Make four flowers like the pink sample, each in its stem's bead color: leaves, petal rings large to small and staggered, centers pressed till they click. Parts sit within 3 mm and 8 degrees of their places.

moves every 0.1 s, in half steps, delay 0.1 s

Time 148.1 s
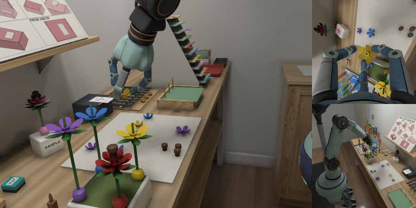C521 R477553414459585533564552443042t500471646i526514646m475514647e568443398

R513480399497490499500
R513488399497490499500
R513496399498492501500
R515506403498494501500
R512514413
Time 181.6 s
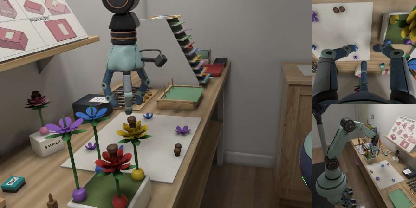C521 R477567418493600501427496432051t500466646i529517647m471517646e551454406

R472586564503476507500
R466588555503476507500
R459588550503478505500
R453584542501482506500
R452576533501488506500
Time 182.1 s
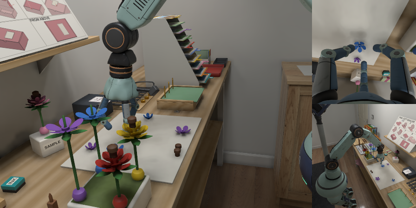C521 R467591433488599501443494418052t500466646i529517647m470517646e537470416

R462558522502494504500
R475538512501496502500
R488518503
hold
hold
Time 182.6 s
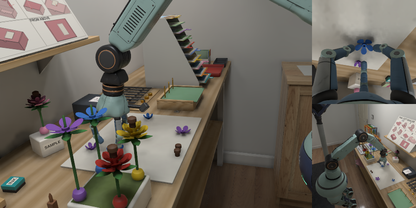C521 R461600437486599500446493416052t500466646i529517647m470517646e531479418

hold
hold
R500510500500506500500
R500518500500508500500
R500520500500506500500
R500518500500504500500
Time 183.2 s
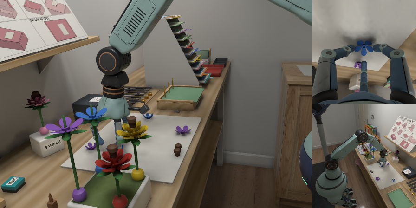C521 R461602437486599501443493418052t500466646i529517647m470517646e530480418

R502516499
R502514499
R500508500
hold
hold
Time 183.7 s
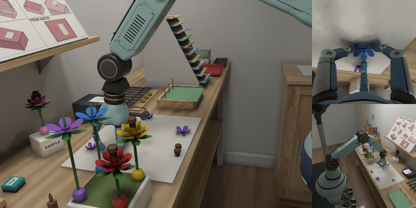C521 R461605437486599501442493419052t500466646i529516647m470517646e529482419

Rt500504500i496498500m504498500
hold
Rt500504500i496498500m504498500
Rt500504500i496498500m504498500
Rt500499500i500499500m504498500
Rt500501500i499499500m501499500
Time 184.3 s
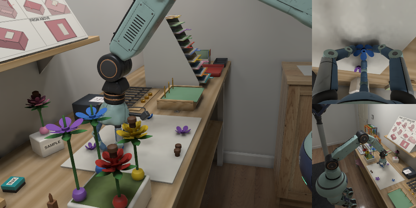C521 R461605437486599501442493419042t500471646i525515647m475515647e529482419

Ri499499499
Rm499500500
Rt500501500
hold
R500496500
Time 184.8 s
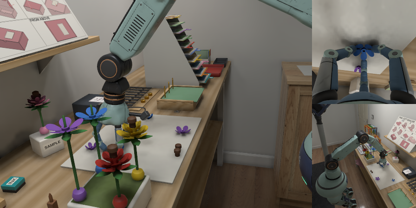C521 R461605437486599501442493419042t500471647i525514646m475514647e529482419

R500488500m501500499
R500474500
R500460500
R500456500
R500462500
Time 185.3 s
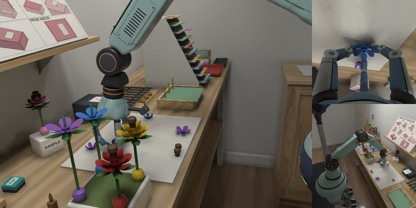C521 R461599437486599501442493419042t500471647i525514646m475515646e532477418

R500474500m500499500
hold
hold
hold
hold
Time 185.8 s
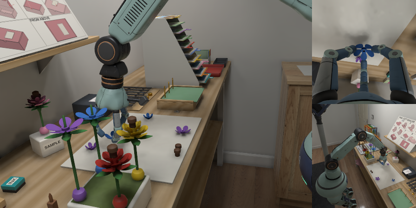C521 R461594437486599501442493419042t500471647i525514646m475514646e533475418

R500480487500498500500
R498456472502494499500
R499432459502484499500
R497420451502476499500
R498414448504470498500
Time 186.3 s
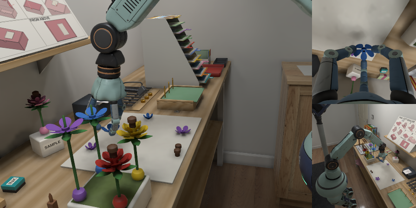C521 R461581429486599501451494413042t500471647i525514646m475514646e538467412

R497416446504468498500
R496418444504466498500
R498422444504464498500
R497424442504464498500
R496426440504466498500
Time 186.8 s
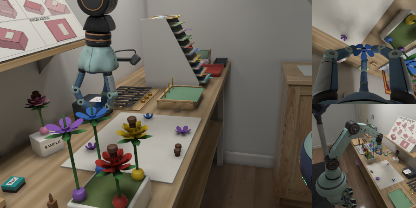C521 R460559413487599501482498402042t500471647i525514646m475514646e546458404

R496430434504468498500
R496438425502468499500
R495454418502472499500
R495476418503478501500
R497496437
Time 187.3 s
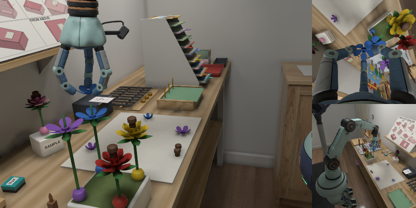C521 R459545393487599500509502400042t500471647i525514646m475514646e549454396

R498506461
R499506483
hold
hold
hold
hold
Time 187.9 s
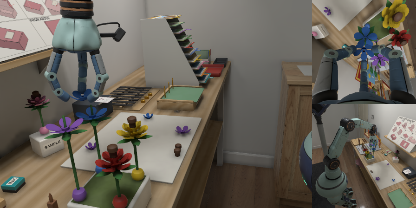C521 R459545387487599500510501400042t500471647i525514646m475514646e549455395

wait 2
R509506505500498500500
R518512509
R515512508
R509510505
R503510501
